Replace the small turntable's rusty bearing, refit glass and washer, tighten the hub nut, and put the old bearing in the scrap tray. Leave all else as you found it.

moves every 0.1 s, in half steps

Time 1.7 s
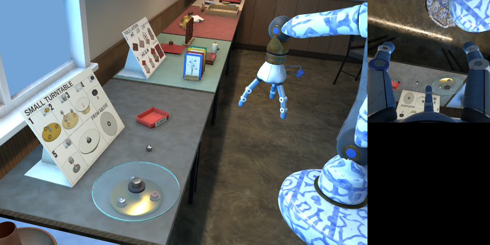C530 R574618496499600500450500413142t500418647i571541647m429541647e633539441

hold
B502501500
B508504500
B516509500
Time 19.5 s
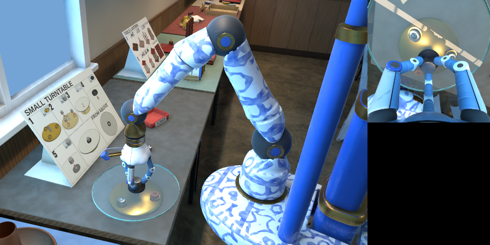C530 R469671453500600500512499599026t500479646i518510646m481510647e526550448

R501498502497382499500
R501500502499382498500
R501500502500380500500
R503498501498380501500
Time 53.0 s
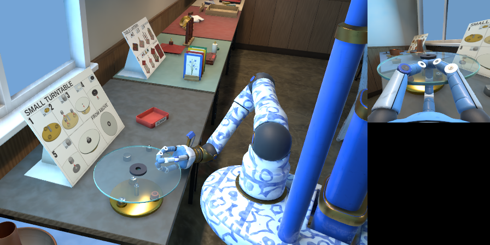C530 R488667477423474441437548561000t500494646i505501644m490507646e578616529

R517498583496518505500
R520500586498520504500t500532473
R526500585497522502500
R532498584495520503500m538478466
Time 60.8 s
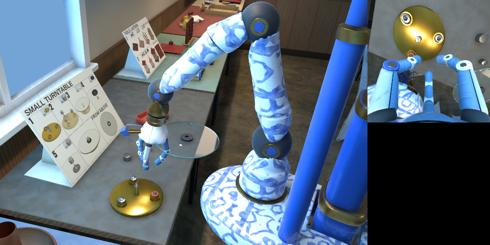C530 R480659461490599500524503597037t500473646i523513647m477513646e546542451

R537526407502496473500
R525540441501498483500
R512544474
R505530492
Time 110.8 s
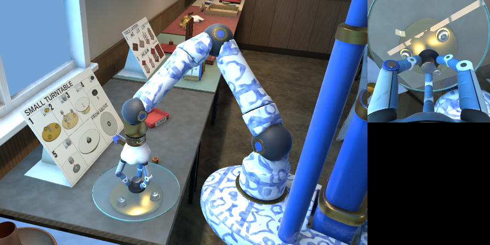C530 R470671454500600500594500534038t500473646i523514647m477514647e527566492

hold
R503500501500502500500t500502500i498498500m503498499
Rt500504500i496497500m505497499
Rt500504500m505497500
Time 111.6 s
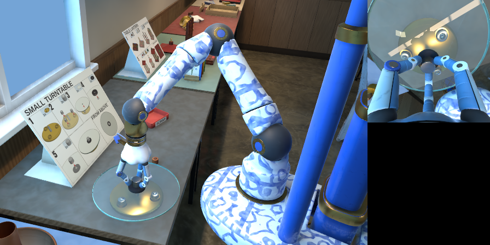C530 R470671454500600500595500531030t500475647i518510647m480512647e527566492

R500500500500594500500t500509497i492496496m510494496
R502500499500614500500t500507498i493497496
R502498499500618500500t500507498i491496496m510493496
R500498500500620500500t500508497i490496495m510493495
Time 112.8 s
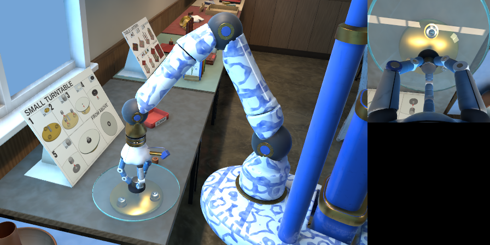C530 R470671453500600500431500428026t500479646i518510646m482512647e527552466

R501500502500618500500
R501500502502618499500
R501500502502620499500
R501500502500618500500
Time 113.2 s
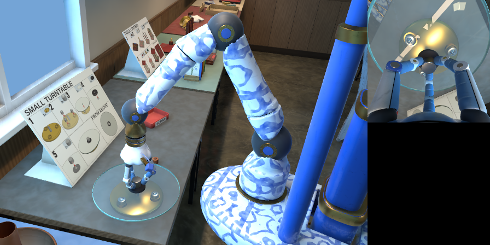C530 R469671453500600500400500508026t500479646i519510646m482512647e527551460

R503498501500618500500
R503498501502618499500
R503500501502618499500t500508497i487495494m513490493
R503500501500618500500
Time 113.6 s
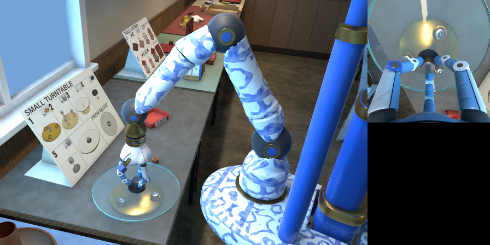C530 R469671453500600500434500575026t500479646i519510646m482512647e526550453

R503500501500618500500
R503500501502618499500
R503500501502618499500
R503500501500618500500i485496494
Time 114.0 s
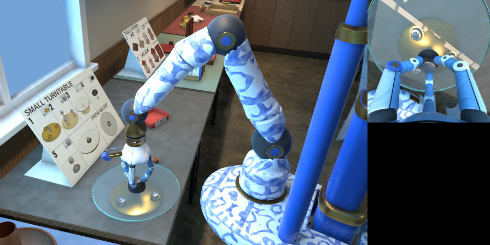C530 R469671454500600500527500596026t500478646i519510646m482512647e526550448

R503500501500618500500
R502500499502620499500e499500479
R502500499502618499500
R502498499502618499500
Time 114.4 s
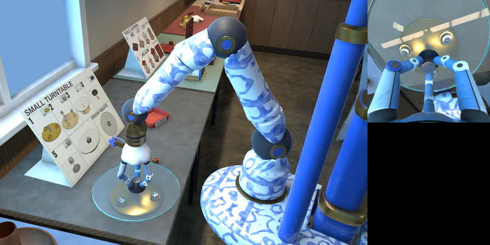C530 R469671454500600500591501541026t500478646i518510646m482511647e526550443

R502498499502612499500
R502500499500570500500
R502500499500524500500
hold
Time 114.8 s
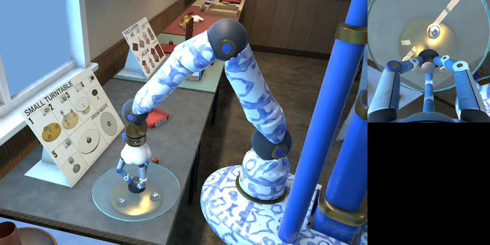C530 R469671454500600500600500499026t500478646i518510647m482511647e525551440

hold
Rt500507498i490497496m510494495
Rt500502500i496499499m504498499
Rt500499500i501500500m499500500
Ri501501500m499501500
Rt500498499i501501499m498501499
R500500500500490500500t500498500i501502500m498501500
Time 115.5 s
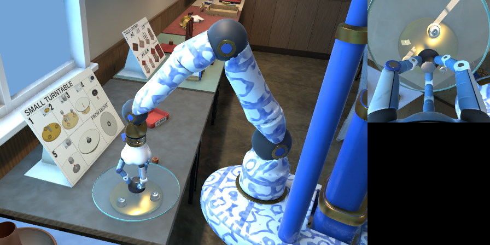C530 R470671453500600500600500500031t500476647i520510647m480512647e525551440

R500500500500450500500t500497500i503502500m497502500
R500498500500408500500i502502500
R501498502500386500500t500499500i503502500m498501500
R501500502498380501500
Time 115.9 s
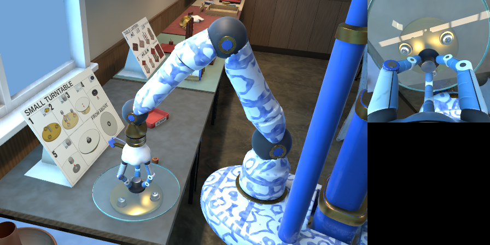C530 R470671453500600500577500563037t500473647i523513647m478514647e526550443

R500500500497380499500i501501500m499500500
R500500500499382498500
R500500500500382500500
R498500501498382501500
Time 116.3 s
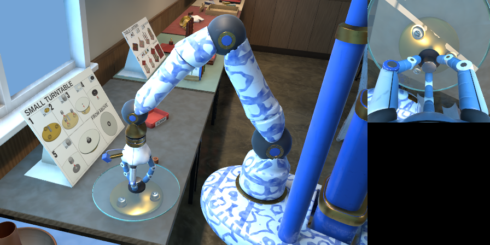C530 R470671453500600500501500600038t500473647i524514647m477514647e526550448

R501498502498380501500
R501500502498380501500
R500500500500382500500
R500500500499382498500
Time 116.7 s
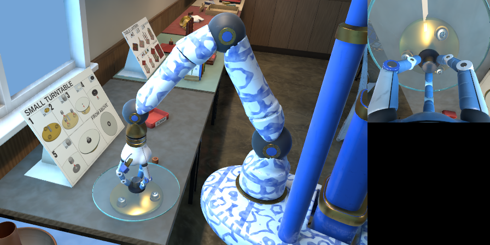C530 R470671454500600500423499563038t500473647i524514647m477514647e527550454

R500500500499382498500
R500500500498382501500
R500500500498382501500e501504537
R500500500500382500500
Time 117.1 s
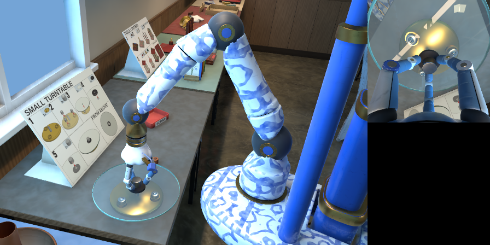C530 R470671454500600500402500481038t500473647i524514647m477514647e527551460

R498500501500382500500
R500500500499382498500
R501500502500382500500
R500500500498382501500
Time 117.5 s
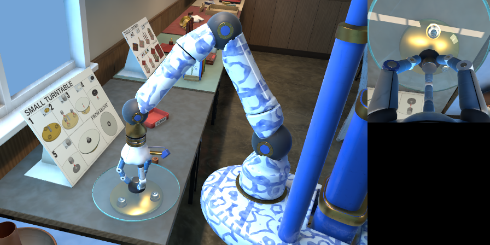C530 R470671454500600500453500412038t500473647i524514647m477514647e527552467

R502500499500382500500
R500498500500382500500
R500500500500380500500
R500500500500382500500
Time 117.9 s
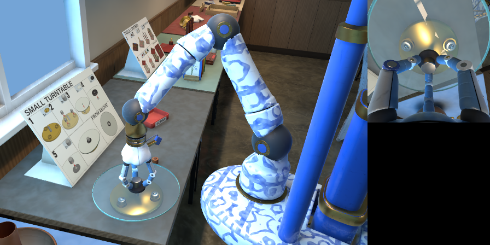C530 R470671454500600500538500408038t500473647i524514647m477514647e527555475

R500500500500384500500e501524548
R500500500498382501500
R501500502498380501500
R500500500500380500500
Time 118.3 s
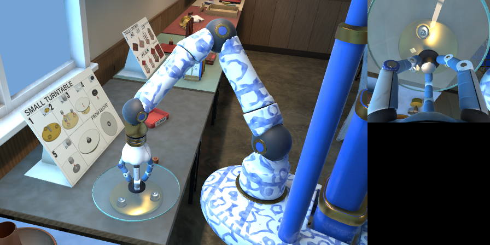C530 R470671454500600500596500471038t500473647i523514647m477514647e527561485

R500500500500382500500
R500500500500390500500
R500500500500432500500
R500500500500476500500
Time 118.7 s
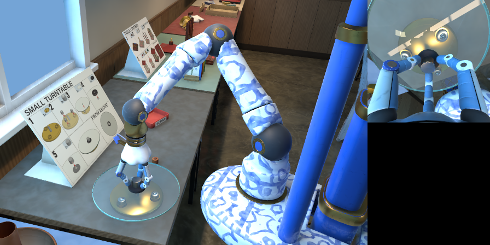C530 R470671454500600500594500533038t500473647i523514647m477514647e527566492

hold
hold
Rt500503500i497498500m503498500
Rt500505500i495497500m505497500
Rt500505500
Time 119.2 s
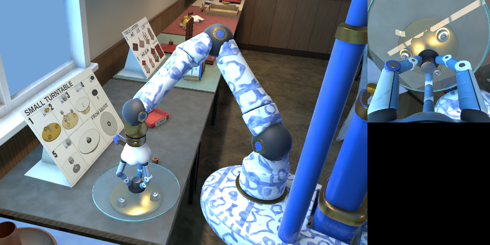C530 R470671454500600500594500533031t500476647i520512647m480512647e527566493

Rt500505500i495497500m505497500
Rt500499500i495497500m501499500
R500500500500508500500t500503499i497498499m503498499
R500500500500550500500t500507497i493496496m508495496
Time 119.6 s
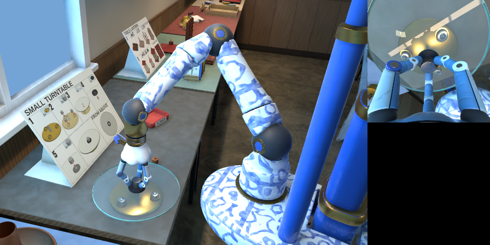C530 R470671454500600500596500527029t500477647i519510647m481512647e527566492

R500500500500594500500t500509496i491495495m510494495
R502500499500614500500i490495495m510493495
R502500499500618500500t500509497i489495495m511492495
R500498500500620500500t500510496i488495494m512491494
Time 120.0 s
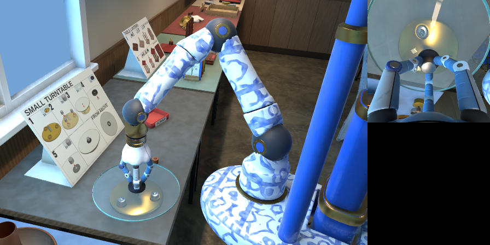C530 R470671454500600500585500447027t500478646i518510646m482511647e527560484

R500498500502620499500i487495494
R500500500502620499500
R501500502500618500500
R501498502500620500500
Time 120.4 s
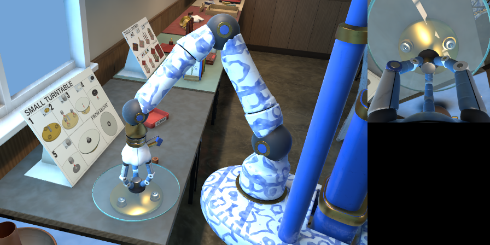C530 R470671454499600500512500401027t500478646i518510646m482511647e527555474

R501498502500618500500
R501500502500618500500
R501500502499618498500
R501498502501620497500
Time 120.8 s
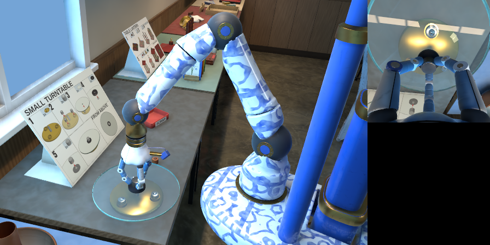C530 R470671453500600499431499428027t500479646i518511646m482512647e527552466

R501498502502620499500
R503500501502618499500
R503500501500618500500i487493494m512489494
R503498501500618500500
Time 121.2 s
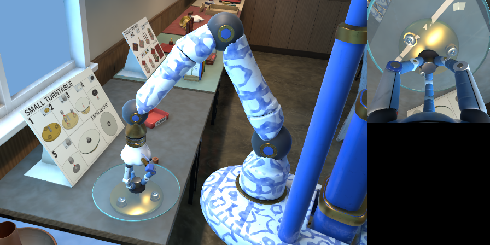C530 R469671453499600500400499508027t500479646i518511646m482512647e527551459

R504498502502618499500e499496479
R504500502501618497500
R503500501500620500500
R503498501502618499500
